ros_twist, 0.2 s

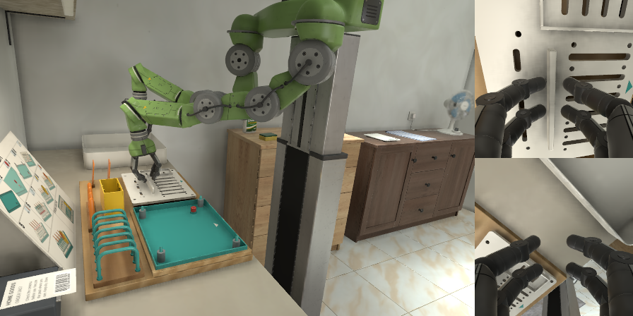R 407 -503 958, 0 0 -100, -71 -70 0, 28, tips 19 -22 146, 18 22 146, -18 22 146, -18 -22 146. L 428 -249 850, -17 1 -98, -98 1 17, 18, tips 18 17 147, 18 -17 147, -18 -17 147, -18 17 147. Base. Camera 653 882 1274, -45 -85 -28, -89 45 7

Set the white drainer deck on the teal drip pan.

right_twist: {linear: {x: 0.000, y: 0.000, z: 0.000}, angular: {x: 0.00, y: 0.00, z: 0.00}}
right_gripper: {position: 0.028}
right_thumb: {thumb_x: 0.000, thumb_y: 0.000, thumb_z: 0.000}
right_index: {index_x: 0.000, index_y: 0.000, index_z: 0.000}
right_middle: {middle_x: 0.000, middle_y: 0.000, middle_z: 0.000}
right_ring: {ring_x: 0.000, ring_y: 0.000, ring_z: 0.000}
left_twist: {linear: {x: 0.005, y: 0.000, z: -0.047}, angular: {x: 0.00, y: 0.00, z: 0.00}}
left_gripper: {position: 0.014}
left_thumb: {thumb_x: 0.000, thumb_y: -0.016, thumb_z: 0.000}
left_index: {index_x: 0.000, index_y: 0.017, index_z: -0.002}
left_middle: {middle_x: 0.000, middle_y: 0.017, middle_z: -0.002}
left_ring: {ring_x: 0.000, ring_y: -0.017, ring_z: -0.002}
cmd_vel: {linear: {x: 0.000, y: 0.000}, angular: {z: 0.00}}
